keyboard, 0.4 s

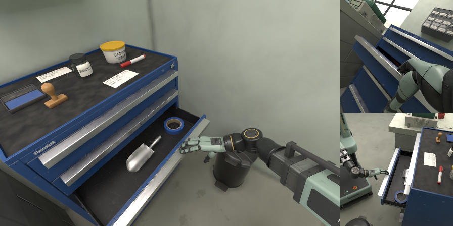R 72 582 365, -53 85 8, -84 -53 12, 96, tips 15 -12 123, 21 109 123, 4 111 124, -12 108 121. Camera 1268, -4 67 74, 100 6 0

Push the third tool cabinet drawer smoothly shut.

> a72 w42 e10 j1 x5 index 0 -3 0 middle 0 -4 0 ring 0 -1 0
